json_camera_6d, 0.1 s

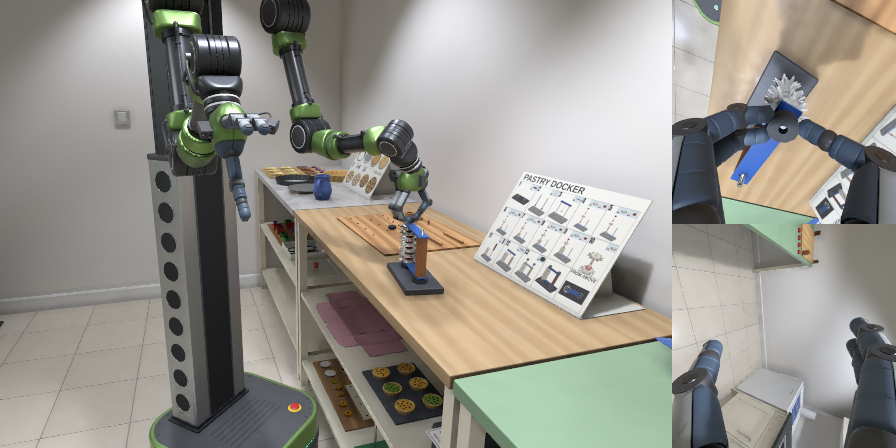R -125 -75 678, 40 65 -65, 21 -75 -62, 126, tips 0 -75 146, 12 74 147, -12 74 147. L 202 -7 1283, -2 96 26, 83 -13 54, 22, tips 0 21 130, 12 -17 131, -12 -19 131. Base. Camera 482, 1 -96 -26
{"right": {"position": [-0.125, -0.075, 0.678], "rotation": [0.891, -0.111, 0.440, 0.214, -0.752, -0.623], "gripper": 0.126, "thumb": [0.000, -0.075, 0.146], "index": [0.012, 0.074, 0.147], "middle": [-0.012, 0.074, 0.147]}, "left": {"position": [0.202, -0.007, 1.283], "rotation": [-0.558, -0.231, 0.797, 0.830, -0.127, 0.543], "gripper": 0.022, "thumb": [0.000, 0.021, 0.130], "index": [0.012, -0.017, 0.131], "middle": [-0.012, -0.019, 0.131]}, "base": [0.000, 0.000, 0.000]}

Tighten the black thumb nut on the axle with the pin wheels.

{"right": {"position": [-0.126, -0.075, 0.679], "rotation": [0.891, -0.111, 0.440, 0.215, -0.751, -0.624], "gripper": 0.126, "thumb": [0.000, -0.075, 0.146], "index": [0.012, 0.074, 0.147], "middle": [-0.012, 0.074, 0.147]}, "left": {"position": [0.202, -0.008, 1.285], "rotation": [0.072, -0.265, 0.962, 0.997, 0.035, -0.065], "gripper": 0.007, "thumb": [0.000, 0.016, 0.127], "index": [0.012, -0.015, 0.129], "middle": [-0.012, -0.015, 0.129]}, "base": [0.000, 0.000, 0.000]}
